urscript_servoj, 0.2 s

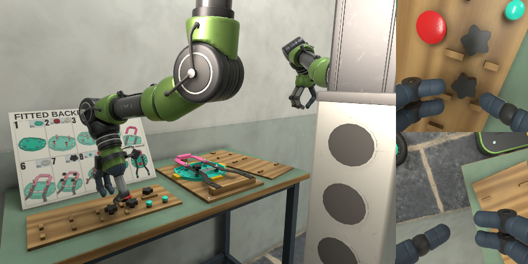R joints 29 -15 128 -37 -95 -120, 307 -425 251, 0 0 -100, 15 99 0, 23, tips 0 -20 129, 12 20 131, -12 20 131. L joints 22 -5 86 -6 -111 -13, 364 339 48, 16 2 -99, -97 -17 -16, 33, tips 0 26 129, 12 -24 131, -12 -25 130. Torso joints 825. Base. Camera -286 511 355, 81 -56 -19, -57 -82 0
servoj([0.5148, -0.2564, 2.2331, -0.6490, -1.6576, -2.1009]) # right
rq_move(208) # right
set_thumb([0.000, -0.020, 0.129]) # right
set_index([0.012, 0.020, 0.131]) # right
set_middle([-0.012, 0.020, 0.131]) # right
servoj([0.3821, -0.0789, 1.4964, -0.1039, -1.9441, -0.2236]) # left
rq_move(188) # left
set_thumb([0.000, 0.026, 0.129]) # left
set_index([0.012, -0.024, 0.131]) # left
set_middle([-0.012, -0.025, 0.130]) # left
set_torso([0.825])
set_base([0.000, 0.000, 0.0000])

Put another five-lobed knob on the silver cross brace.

servoj([0.5162, -0.2573, 2.2338, -0.6486, -1.6565, -2.1017]) # right
set_index([0.012, 0.019, 0.131]) # right
set_middle([-0.012, 0.019, 0.131]) # right
servoj([0.3840, -0.0315, 1.4033, -0.1001, -1.9576, -0.1929]) # left
set_index([0.012, -0.025, 0.130]) # left
set_middle([-0.012, -0.025, 0.131]) # left
